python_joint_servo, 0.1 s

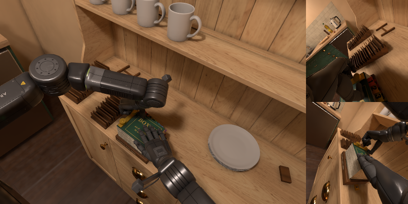R joints 100 68 -116 130 -121 24 -154, 391 -150 65, 16 19 -97, 60 76 25, 31, tips 56 104 74, 27 145 95, 4 155 99, -18 146 95, -40 123 85. L joints 100 -8 -103 61 87 -115 152, 493 -7 112, 1 1 -100, -5 -100 -1, 20, tips 17 -23 106, 17 -71 108, 6 -43 74, -10 -40 66, -22 -39 60. Torso joints 306. Base. Camera 120 -296 726, 57 31 -76, 51 -86 3
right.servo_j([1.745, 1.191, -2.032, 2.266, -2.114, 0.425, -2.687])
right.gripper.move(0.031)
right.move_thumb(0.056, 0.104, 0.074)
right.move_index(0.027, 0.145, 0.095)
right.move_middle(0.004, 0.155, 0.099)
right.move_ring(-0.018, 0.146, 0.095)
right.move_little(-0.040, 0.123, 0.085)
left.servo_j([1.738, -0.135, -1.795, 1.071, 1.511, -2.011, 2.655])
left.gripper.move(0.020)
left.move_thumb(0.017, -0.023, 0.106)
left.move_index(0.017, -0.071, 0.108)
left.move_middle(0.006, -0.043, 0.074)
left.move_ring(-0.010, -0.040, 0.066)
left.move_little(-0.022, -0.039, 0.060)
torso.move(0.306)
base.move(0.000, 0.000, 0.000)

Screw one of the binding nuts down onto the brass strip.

right.servo_j([1.750, 1.165, -2.039, 2.256, -2.093, 0.458, -2.687])
right.gripper.move(0.017)
right.move_index(0.027, 0.142, 0.098)
right.move_middle(0.005, 0.147, 0.109)
right.move_ring(-0.018, 0.143, 0.099)
right.move_little(-0.040, 0.122, 0.086)
left.servo_j([1.738, -0.136, -1.795, 1.068, 1.511, -2.011, 2.653])
left.gripper.move(0.015)
left.move_thumb(0.018, -0.028, 0.106)
left.move_index(0.018, -0.066, 0.108)
left.move_ring(-0.010, -0.041, 0.066)
left.move_little(-0.021, -0.039, 0.059)
